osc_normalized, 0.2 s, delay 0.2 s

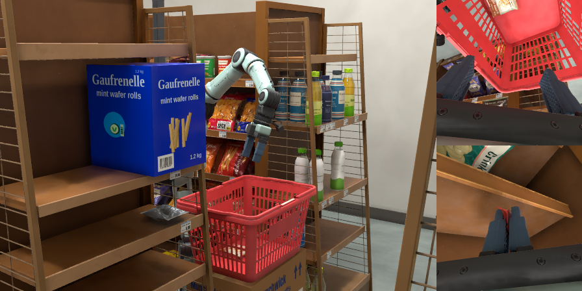R 484 -299 1172, 46 -4 -89, 10 99 1, 9. L 419 316 900, 6 -32 -95, 98 18 0, 94. Camera 2266 -65 1295, -97 14 -18, 14 99 -1

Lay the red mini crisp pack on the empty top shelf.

[0.067, -0.070, -0.006, 0.008, 0.011, -0.071, 0.85, 0.000, 0.000, 0.000, 0.000, 0.000, 0.000, -1.00]
